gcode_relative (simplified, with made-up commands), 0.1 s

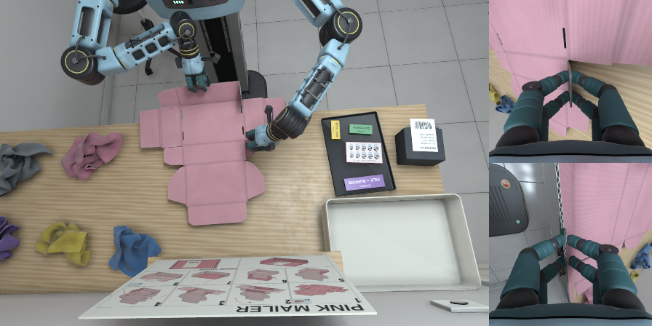R 302 -32 920, 40 0 -92, 92 0 40, 0, tips 19 -10 129, 19 1 126, -19 3 127, -19 -9 130. L 506 149 888, -6 -50 -87, -4 87 -49, 0, tips 19 5 129, 19 -7 131, -19 -6 130, -19 6 130. Base. Camera 829 186 1793, -27 -7 -96, 3 100 -9

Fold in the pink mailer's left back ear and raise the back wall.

T1 G91 G1 X0.6 Y0.0 Z-8.5 A-0.2 B1.4 C-0.2 S0.4
T2 G91 G1 X-6.6 Y-8.7 Z-2.0 A6.4 B-4.4 C0.3 S0.0
